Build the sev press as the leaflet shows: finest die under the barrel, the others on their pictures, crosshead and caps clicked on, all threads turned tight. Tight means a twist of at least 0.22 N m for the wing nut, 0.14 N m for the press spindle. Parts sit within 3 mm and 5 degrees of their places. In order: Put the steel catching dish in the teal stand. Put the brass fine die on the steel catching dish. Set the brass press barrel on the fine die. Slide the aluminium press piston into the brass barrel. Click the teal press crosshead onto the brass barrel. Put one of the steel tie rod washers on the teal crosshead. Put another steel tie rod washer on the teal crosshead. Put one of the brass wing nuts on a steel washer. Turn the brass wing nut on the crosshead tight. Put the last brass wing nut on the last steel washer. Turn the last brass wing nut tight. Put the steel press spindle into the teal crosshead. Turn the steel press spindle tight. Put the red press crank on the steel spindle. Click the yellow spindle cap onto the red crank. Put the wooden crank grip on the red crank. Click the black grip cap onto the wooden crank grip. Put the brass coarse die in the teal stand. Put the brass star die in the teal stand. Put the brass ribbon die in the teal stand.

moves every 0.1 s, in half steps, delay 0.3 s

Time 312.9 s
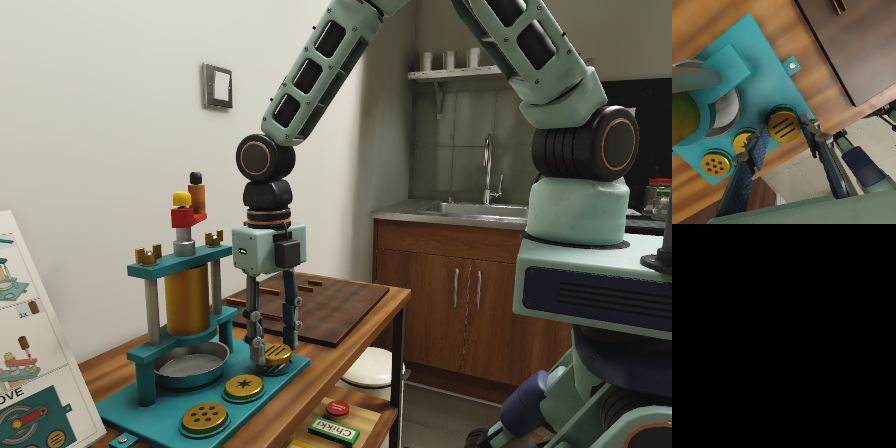C509 R477571397502600500570499572050e532435382

R500500500
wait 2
R500500502500502502500
R498504502501502504500
R498508502501502504500
R500510502
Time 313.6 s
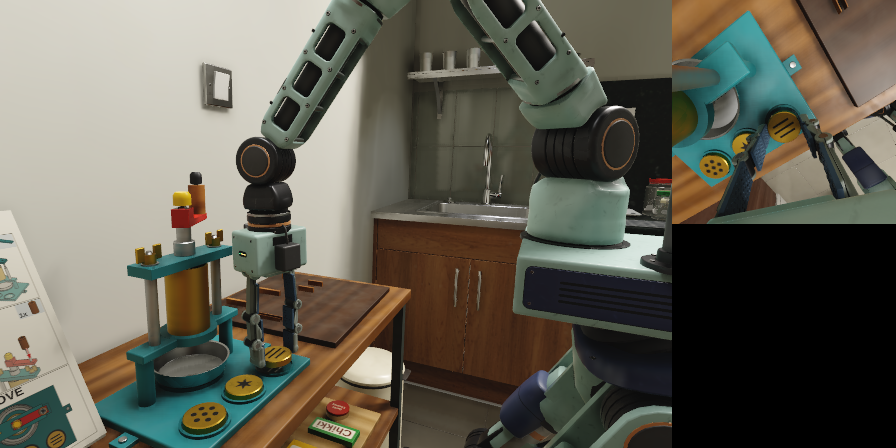C509 R477572397501600500570499571050e532435382

R500510500500502502500
R500510500
R502508500
R500504500
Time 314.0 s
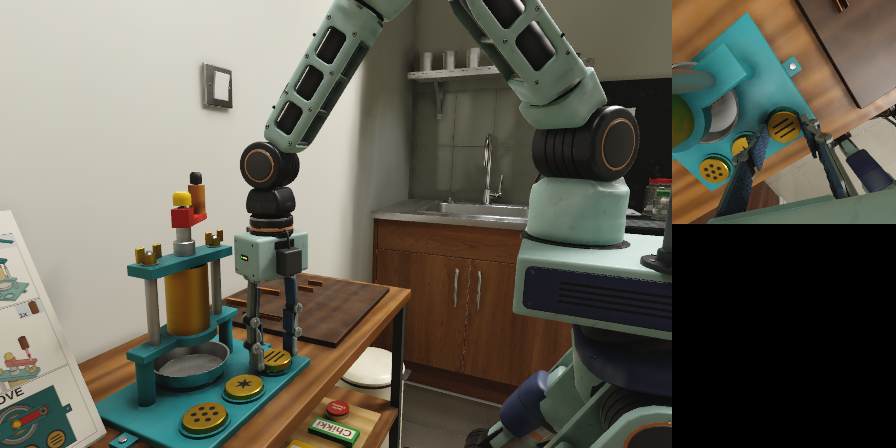C509 R477574397499600500571501570050e531436382

hold
hold
R500500500
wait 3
R500500500500500500510
hold
hold
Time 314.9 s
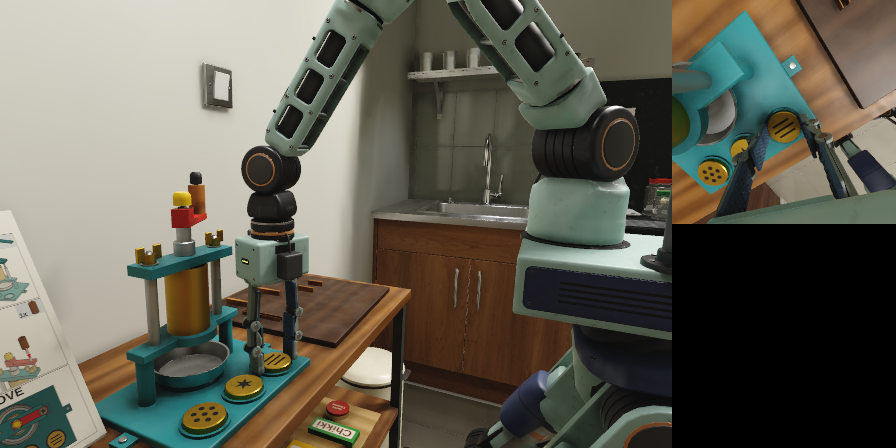C509 R477574397499600501571501570050e531436382

hold
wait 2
R500486500
R504470497
R517448492
